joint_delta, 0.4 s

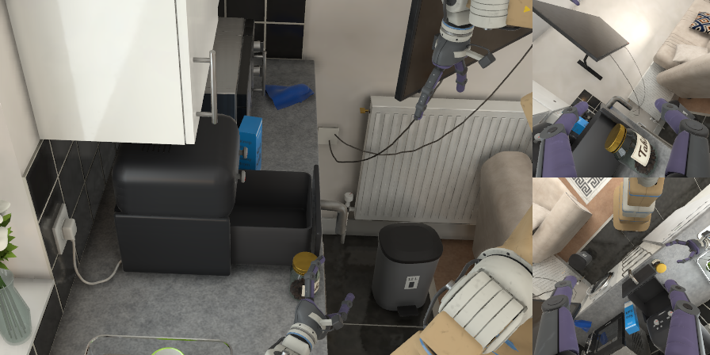R joints 157 -9 -141 71 -59 80 70, 394 -116 511, 0 -1 -100, -1 100 -1, 126, tips 0 -74 146, 0 74 147. L joints 13 34 -24 72 -55 45 47, 396 155 156, 31 -95 8, -60 -26 -76, 99, tips 0 58 146, 0 -58 147. Torso joints 692. Camera -174 931 1256, 54 -53 -65, -68 -73 2

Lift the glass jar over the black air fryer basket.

L405419660466520382751500t500500500i500500500
